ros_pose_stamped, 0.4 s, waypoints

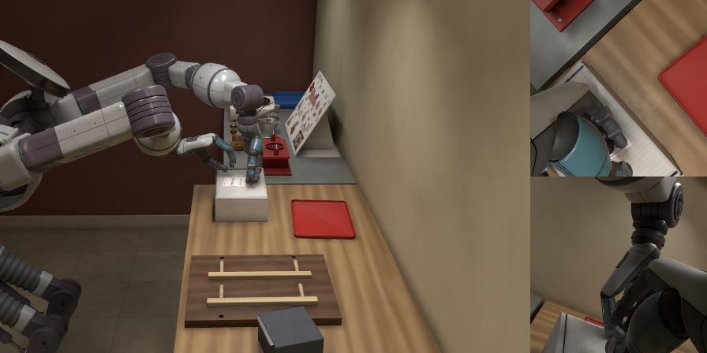R 734 107 128, 72 -4 -70, 68 -20 71, 16, tips 21 40 153, 30 76 155, 5 76 154. L 817 25 123, -9 -72 -69, -14 -67 73, 21, tips 22 -38 153, 30 -78 155, 6 -81 156. Base. Camera 739 -1707 866, 6 92 -40, 100 -6 3
right_pose: {position: {x: 0.7345, y: 0.1071, z: 0.1285}, orientation: {x: 0.720, y: 0.574, z: 0.290, w: 0.260}}
right_gripper: {position: 0.0162}
right_thumb: {thumb_x: 0.0214, thumb_y: 0.0396, thumb_z: 0.1535}
right_index: {index_x: 0.0300, index_y: 0.0762, index_z: 0.1546}
right_middle: {middle_x: 0.0055, middle_y: 0.0762, middle_z: 0.1542}
left_pose: {position: {x: 0.8173, y: 0.0255, z: 0.1231}, orientation: {x: 0.915, y: -0.081, z: -0.013, w: 0.395}}
left_gripper: {position: 0.0212}
left_thumb: {thumb_x: 0.0217, thumb_y: -0.0381, thumb_z: 0.1533}
left_index: {index_x: 0.0297, index_y: -0.0783, index_z: 0.1547}
left_middle: {middle_x: 0.0057, middle_y: -0.0811, middle_z: 0.1557}
base: {forward: 0.0000, left: 0.0000, turn_left: 0.000}

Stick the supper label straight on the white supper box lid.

right_pose: {position: {x: 0.7421, y: 0.1136, z: 0.1150}, orientation: {x: 0.650, y: 0.652, z: 0.279, w: 0.274}}
right_gripper: {position: 0.0161}
right_thumb: {thumb_x: 0.0215, thumb_y: 0.0388, thumb_z: 0.1532}
right_index: {index_x: 0.0298, index_y: 0.0753, index_z: 0.1538}
right_middle: {middle_x: 0.0055, middle_y: 0.0760, middle_z: 0.1541}
left_pose: {position: {x: 0.8186, y: 0.0269, z: 0.1194}, orientation: {x: 0.913, y: -0.089, z: -0.016, w: 0.397}}
left_gripper: {position: 0.0239}
left_thumb: {thumb_x: 0.0218, thumb_y: -0.0380, thumb_z: 0.1533}
left_index: {index_x: 0.0297, index_y: -0.0785, index_z: 0.1548}
left_middle: {middle_x: 0.0057, middle_y: -0.0857, middle_z: 0.1567}
base: {forward: 0.0007, left: -0.0005, turn_left: 0.000}
